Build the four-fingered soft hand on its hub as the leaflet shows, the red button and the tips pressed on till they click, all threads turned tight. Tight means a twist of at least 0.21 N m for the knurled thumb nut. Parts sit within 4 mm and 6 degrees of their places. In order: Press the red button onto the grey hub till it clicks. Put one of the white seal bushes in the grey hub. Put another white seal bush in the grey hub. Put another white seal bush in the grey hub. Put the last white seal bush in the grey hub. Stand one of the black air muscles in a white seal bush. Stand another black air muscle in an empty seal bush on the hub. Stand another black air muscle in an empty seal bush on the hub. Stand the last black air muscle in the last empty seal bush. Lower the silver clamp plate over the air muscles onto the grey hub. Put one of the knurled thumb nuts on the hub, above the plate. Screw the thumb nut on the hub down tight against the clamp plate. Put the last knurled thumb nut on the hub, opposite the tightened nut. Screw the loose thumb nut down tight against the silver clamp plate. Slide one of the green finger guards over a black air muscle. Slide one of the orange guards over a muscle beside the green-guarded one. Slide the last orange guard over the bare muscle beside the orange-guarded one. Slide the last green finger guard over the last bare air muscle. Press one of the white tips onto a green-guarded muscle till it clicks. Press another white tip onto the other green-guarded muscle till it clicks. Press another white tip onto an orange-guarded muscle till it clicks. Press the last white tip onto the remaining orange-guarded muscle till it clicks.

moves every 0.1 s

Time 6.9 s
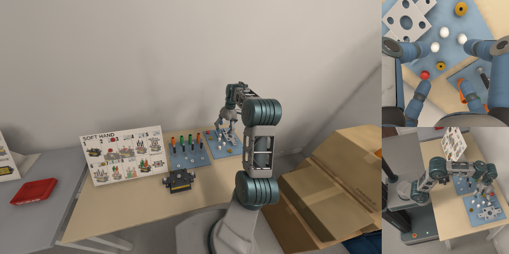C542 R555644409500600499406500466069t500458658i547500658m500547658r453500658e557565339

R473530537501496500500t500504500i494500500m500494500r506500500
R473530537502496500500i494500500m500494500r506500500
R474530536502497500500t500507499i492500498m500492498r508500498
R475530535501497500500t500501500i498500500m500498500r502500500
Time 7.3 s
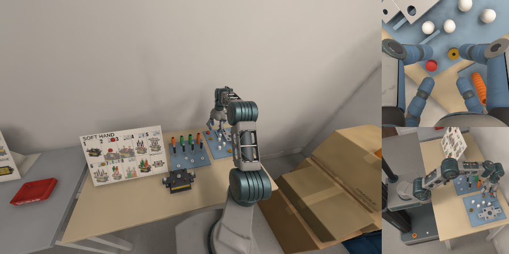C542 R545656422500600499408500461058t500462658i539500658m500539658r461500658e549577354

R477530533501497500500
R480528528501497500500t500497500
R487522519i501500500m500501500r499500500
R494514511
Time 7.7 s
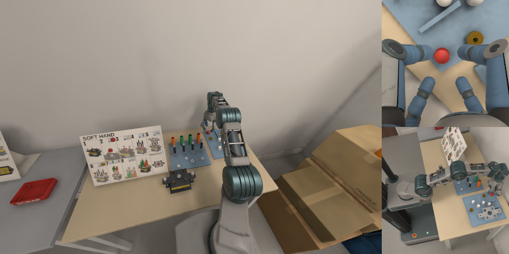C542 R535668435500600499409499458055t500463657i537500658m500537658r463500658e541591365

R499506505
hold
R500500500
hold
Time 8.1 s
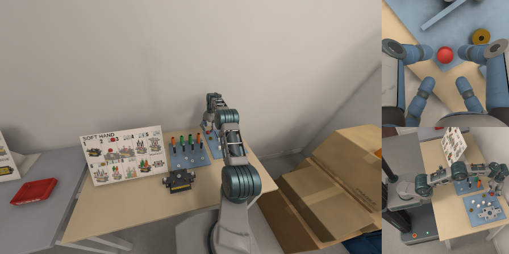C542 R534671437500600500409500458056t500462657i537500657m500537658r463500658e541593366

R500501500t500505500i495500500m500495500r505500500
R500505500
R500510500i495500500m500495500r505500500
R500517500t500505500i495500500m500495500r505500500
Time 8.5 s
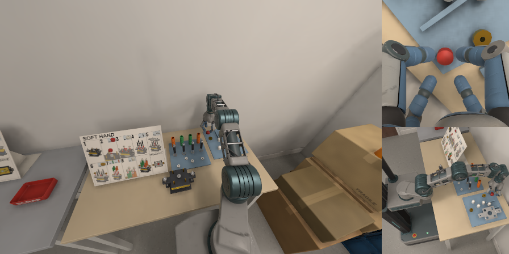C542 R534672437500600500409500458048t500467657i534500657m500534657r466500657e541594366

R500522500i495500500m500495500r505500500
R500520500t500505500i495500500m500495500r505500500
R500514500t500505500i495500500m500495500r505500500
R500506500t500505500i495500500m500495500r505500500
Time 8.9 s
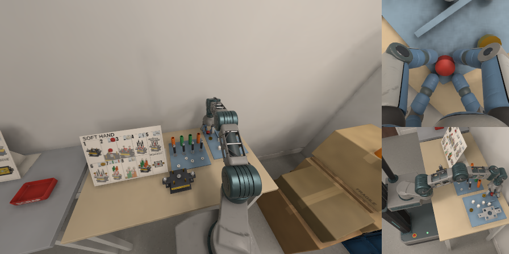C542 R534681437500600500409500458036t500473657i528500657m500528657r472500657e541597367

Rt500505500i495500500m500495500r505500500
Rt500505500i495500500m500495500r505500500
Rt500505500i495500500m500495500r505500500
Rt500501499i498500499m500498499r502500499
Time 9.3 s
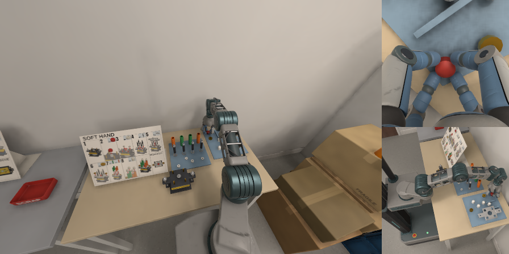C542 R534681437500600500409500458028t500477658i524500658m500524658r476500658e541597367

Rt500508496i488500494m500487494r513500494
Rt500515492i477500487m500477487r523500487
Rt500519489i471500482m500470482r530500482
R500499500t500518490i472500483m500471483r529500483
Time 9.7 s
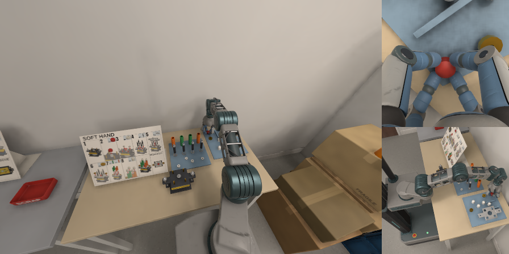C542 R534681437500600500409500458025t500478657i522500657m500522657r478500657e541597367

R500494500i472500484
R500486500
R499473498
R497462495
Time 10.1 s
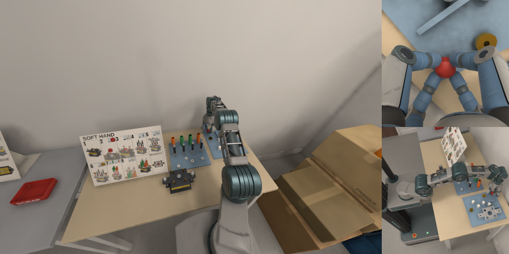C542 R534675436500600500409500458024t500479656i521500657m500522657r478500657e541594366

R494455488e502474485
R491454481500501500500e502469480
R488458472e501464474
R483465464499502500500e500463469
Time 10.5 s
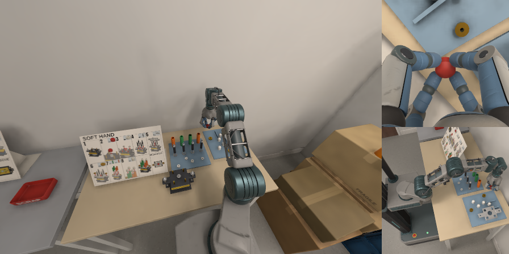C542 R531659431500600501409500458024t500479656i521500657m500522657r478500657e541580358

R479473458499503500500
R478481455499503500500
R476489453499503500500
R476494451499503500500
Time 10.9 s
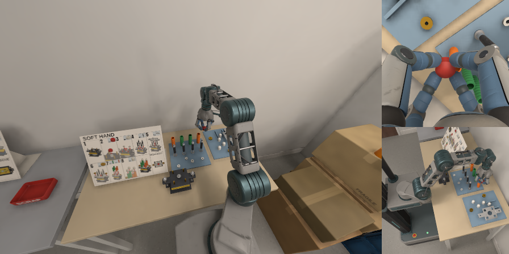C542 R522648410500600501407501462024t500479656i521500657m500522657r478500657e541566342

R476498451499502500500
R476500451499503501500
R475501451499503501500
R475500451498503500500
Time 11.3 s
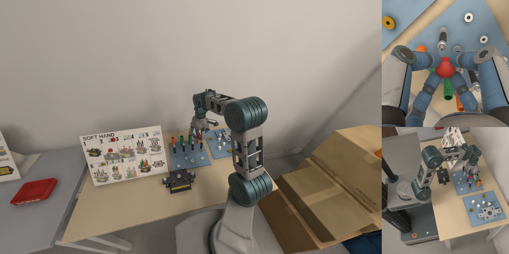C542 R512647389500600501406500466024t500479656i521500657m500522657r478500657e542558327

R475500451498503500500
R475501451
R476501451499502500500
R476501451499503500500
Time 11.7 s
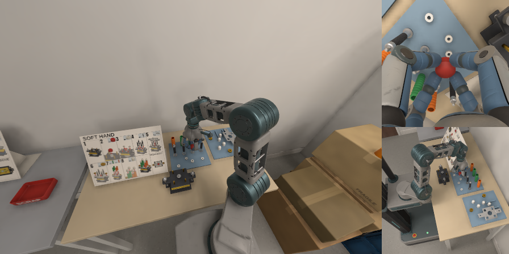C542 R502647369500600501405501470024t500479656i521500657m500522657r478500657e542554316

R475502451499503500500
R475502451499503500500
R475504452499503501500
R476508453499502501500
